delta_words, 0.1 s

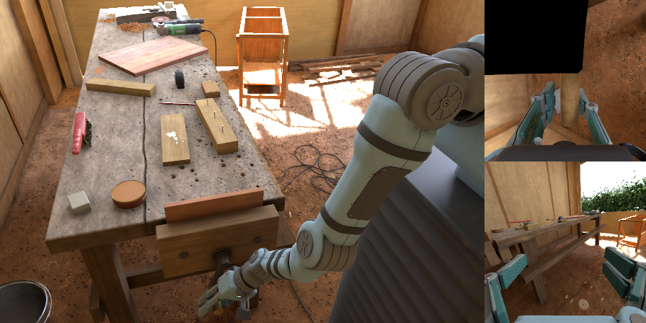R 650 618 875, -82 7 58, 58 11 81, 120. L -80 869 516, -59 81 3, 79 57 21, 36. Camera 1449, 0 60 80, 100 0 0

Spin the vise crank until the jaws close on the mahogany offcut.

R left 1 near 1 tipaway 0 L left 4 near 2 tipaway 0 open 24
